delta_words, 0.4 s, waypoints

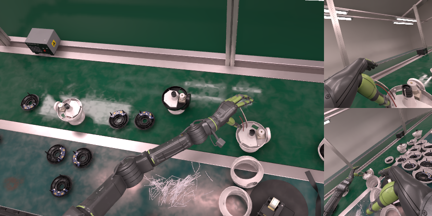R 103 992 124, -41 43 80, 90 4 44, 96, tips 15 -12 123, 21 106 124, 4 106 125, -13 107 122, -28 104 102. L 153 1127 585, 74 64 22, -39 66 -64, 96, tips 16 11 123, 21 -106 124, 4 -106 125, -13 -107 122, -28 -104 102. Camera 1266, -14 86 49, 99 16 0

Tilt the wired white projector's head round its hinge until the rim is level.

R right 0 tipaway 0 L down 3 away 1 tipaway 0t497502499
